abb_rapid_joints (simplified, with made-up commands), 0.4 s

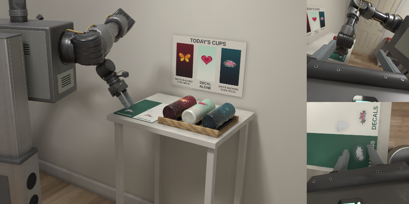R joints 101 0 -139 92 -77 9 86, 512 -252 33, -1 -57 -82, -100 2 0, 48. L joints 58 39 -34 106 -57 39 -111, 482 95 343, -20 -98 -7, -98 20 2, 110. Torso joints 773. Base. Camera -1192 -873 640, 91 27 -31, 28 -96 1
T_ROB_R: MoveAbsJ [100.8,0.4,-138.7,91.7,-76.6,9.0,86.1], v10, fine, tool0;
T_ROB_R: g_MoveTo 48.4;
T_ROB_L: MoveAbsJ [58.1,39.3,-34.0,105.8,-56.7,38.9,-111.2], v10, fine, tool0;
T_ROB_L: g_MoveTo 110.0;
Set_torso [772.7];
Set_base [0.0,0.0,0.0];

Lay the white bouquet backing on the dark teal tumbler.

T_ROB_R: MoveAbsJ [98.7,0.0,-139.4,89.8,-76.0,7.9,85.7], v40, fine, tool0;
Set_base [0.2,0.0,0.0];
